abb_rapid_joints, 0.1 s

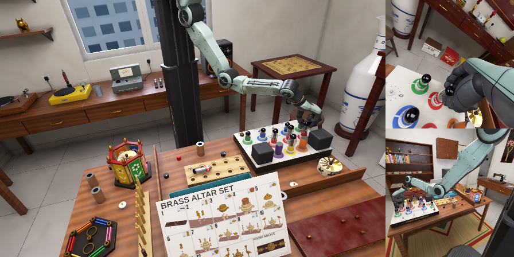R joints -13 32 66 27 -70 -44, 715 263 146, 1 2 -100, 58 81 2, 20, tips 19 37 148, 31 76 150, 7 77 149, -14 52 67. Torso joints 718. Base. Camera 1174 -711 818, -71 42 -56, 56 82 -10
MoveAbsJ [-13.0,32.3,66.2,26.7,-69.7,-44.1], vmax, fine, tool0;
g_MoveTo 20.4;
Set_thumb [19.0,36.7,148.1];
Set_index [30.9,75.8,149.8];
Set_middle [6.8,76.6,149.2];
Set_ring [-14.2,51.6,67.1];
Set_torso [717.8];
Set_base [0.0,0.0,0.0];

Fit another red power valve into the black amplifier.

MoveAbsJ [-13.0,32.5,65.3,26.9,-69.3,-44.3], vmax, fine, tool0;
g_MoveTo 5.4;
Set_thumb [22.0,64.7,138.1];
Set_index [28.9,61.8,145.8];
Set_middle [6.8,63.6,144.2];
Set_ring [-14.3,51.6,67.0];
